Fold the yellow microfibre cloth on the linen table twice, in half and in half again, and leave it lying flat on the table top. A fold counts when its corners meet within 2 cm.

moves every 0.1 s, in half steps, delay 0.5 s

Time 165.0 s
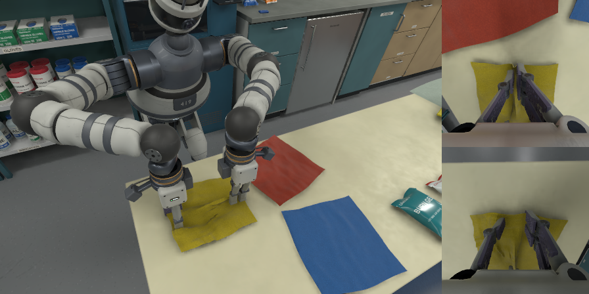C544 R472634329500600499459501591041e408576349 L509634344500600500538500407004e527579409

R501486498
R501496498500500500500
hold
hold
hold
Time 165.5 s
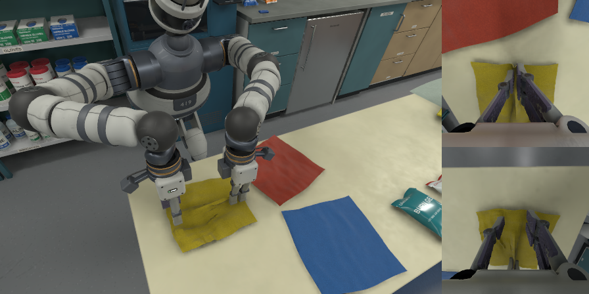C544 R472626329500600500458500591042e408574350 L509634344500600500538500407004e527579409

hold
R499502497
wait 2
R501502498
hold
R501502498
R501508498500502500500
R502520501500506500500
R503530502500508500500
R505536503500508500500
R503536502500506500500
R502532501500504500500
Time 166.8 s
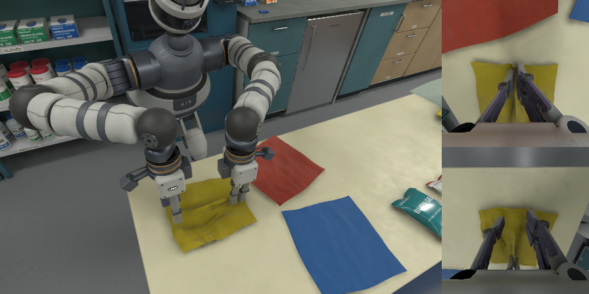C544 R472625328500600500458500591042e409573350 L509634344500600500538500407004e527579409

R500524500
R501516498
R501514498500500500492
hold
R501514498500498500490
